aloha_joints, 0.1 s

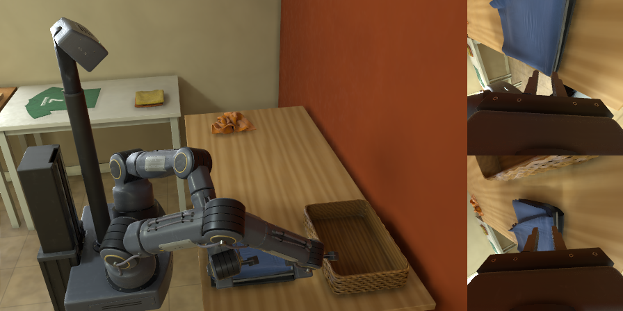R joints 20 53 13 78 13 53 -19, 557 -155 104, 1 66 -75, -1 -75 -66, 26. L joints -52 84 16 60 -41 99 79, 325 -151 103, 1 66 -75, -2 -75 -66, 26. Torso joints 539. Base. Camera 223 -1160 1111, 13 85 -50, 99 -16 -3
[-0.907, 1.466, 0.284, 1.049, -0.710, 1.729, 1.384, 0.24, 0.350, 0.932, 0.228, 1.369, 0.227, 0.930, -0.335, 0.24, 0.539, 0.000, 0.000, 0.000]

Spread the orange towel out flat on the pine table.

[-0.898, 1.452, 0.292, 1.068, -0.717, 1.719, 1.390, 0.24, 0.348, 0.925, 0.226, 1.373, 0.225, 0.929, -0.333, 0.24, 0.538, 0.000, 0.000, 0.000]
